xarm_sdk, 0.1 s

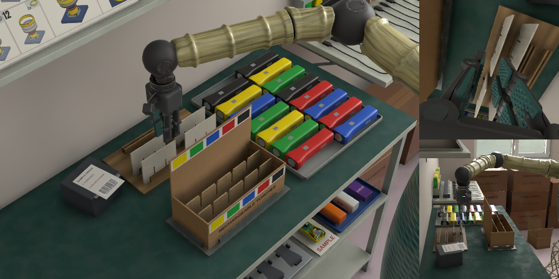R 811 165 971, -2 0 -100, 100 6 -2, 22. Base. Camera -190 893 2108, 54 -48 -69, -66 -75 -1
arm.set_servo_cartesian([810.5, 164.5, 970.9, -178.9, 0.0, 93.5])
arm.set_gripper_position(167)
base.move(0.0, 0.0, 0.0)

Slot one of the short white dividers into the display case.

arm.set_servo_cartesian([823.6, 167.2, 944.6, -179.6, 0.0, 93.6])
